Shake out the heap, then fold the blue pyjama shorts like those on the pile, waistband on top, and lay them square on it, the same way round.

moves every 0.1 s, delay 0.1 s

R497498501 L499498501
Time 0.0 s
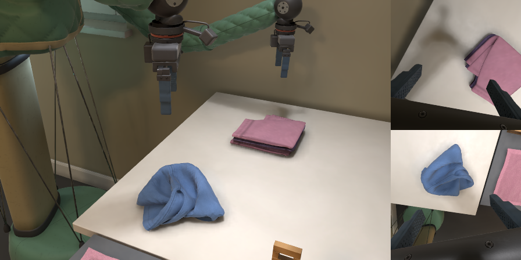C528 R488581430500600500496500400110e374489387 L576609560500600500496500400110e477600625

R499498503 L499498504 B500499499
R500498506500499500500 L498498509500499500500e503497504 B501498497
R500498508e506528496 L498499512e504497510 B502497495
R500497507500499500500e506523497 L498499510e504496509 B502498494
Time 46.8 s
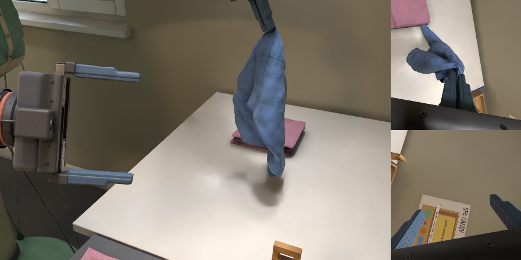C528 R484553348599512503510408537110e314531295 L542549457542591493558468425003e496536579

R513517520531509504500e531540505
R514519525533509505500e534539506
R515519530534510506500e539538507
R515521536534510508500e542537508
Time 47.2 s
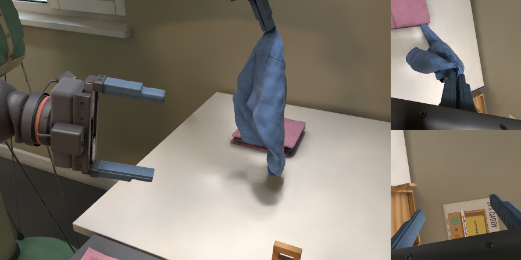C528 R491561356598519497518402490110e324545297 L542549457542591493558468425003e496536579

R515520542534509508500e546534510
R514519547533509509500e549530511
R513519552532509510500e553527513
R511518556531508512500e555523515
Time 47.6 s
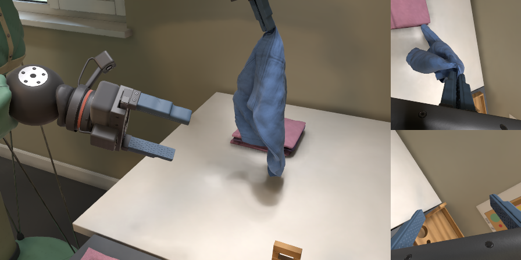C528 R497570373595532496525421443110e341558300 L542549457542591493558468425003e496536579

R508516559529508513500e556519516
R505514560526508513500e556515517
R501512562524507514500e557511519
R498510560521507514500e554506518
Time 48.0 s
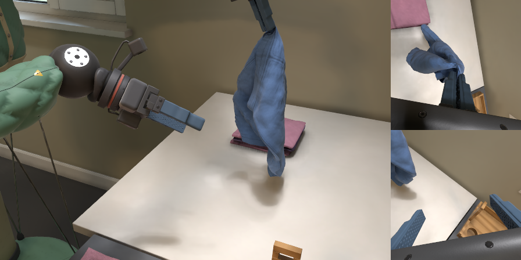C528 R501577397587549502527455415110e362565306 L542549457542591493558468425003e496536579

R495508557517507514500e553502519
R492506556515507514500e553499520
R490505552512506513500e549497520
R489504546510506512500e544496519
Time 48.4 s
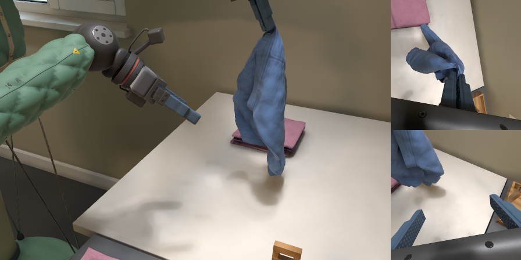C528 R498582423575566508523485404110e388566316 L542549457542591493558468425003e496536579

R489502539507505511500e539494517
R488501534506505510500e535493517
R488501529504505509500e530493514
R489501524503504507500e525493513
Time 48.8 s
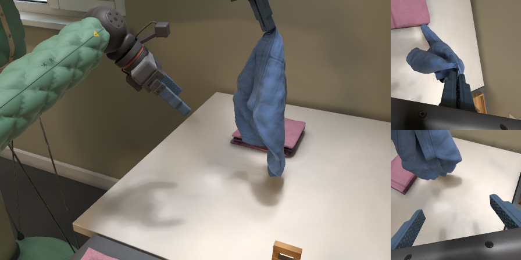C528 R494583436567574509517496402110e399564320 L542549457542591493558468425003e496536579

R491500519502503505500e520494510
R493499513501502504500e514496508
R495499508e509498506
R497499504500501501500e505499503
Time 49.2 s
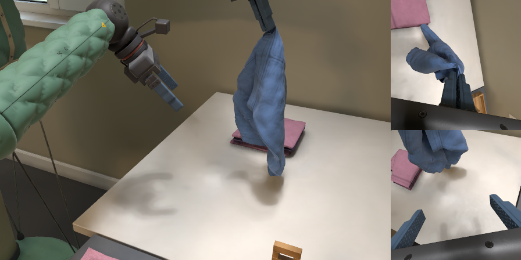C528 R491583443562578508513500401110e408561325 L542549457542591493558468425003e496536579

hold
hold
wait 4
R498497501
hold
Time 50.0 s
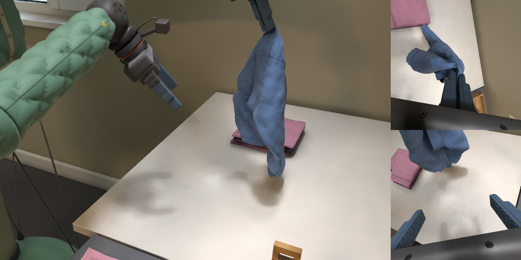C528 R491583443561579508513500401110e409561325 L542549457542591493558468425003e496536579

hold
hold
R508500506500504496491
R516501511499509492483
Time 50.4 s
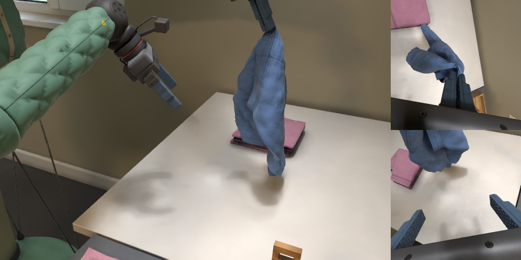C528 R491583443562578507512500401110e410562326 L542549457542591493558468425003e496536579

R521502514498512490500
R521501513498512490491
R520501513498512490500
R519500512498512489491
